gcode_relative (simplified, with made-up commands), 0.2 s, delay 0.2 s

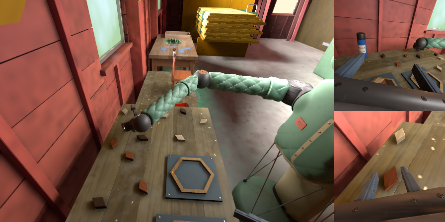R 1049 -166 38, 48 -65 -58, -80 -60 0, 52. L 698 444 239, 85 -51 -11, -52 -84 -12, 110. Base. Camera 857 552 657, -4 -81 -59, -100 3 3

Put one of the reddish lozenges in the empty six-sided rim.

T1 G91 G1 X0.2 Y-0.4 Z-0.7 A0.0 B0.0 C0.0 S34.0
